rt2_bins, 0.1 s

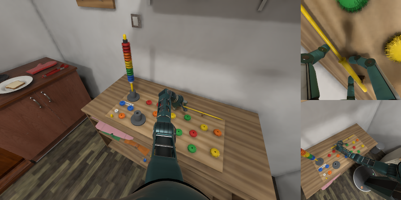R 735 81 24, 42 -3 -91, -39 90 -21, 79, tips 0 -68 152, 2 1 148, -63 36 152. Base. Head 23 45. Camera 105 32 682, 65 28 -70, 40 -92 0

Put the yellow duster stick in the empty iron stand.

0 128 128 128 128 128 128 119 128 128 128 128 128 128 128 128 128 128 128 128 128 128
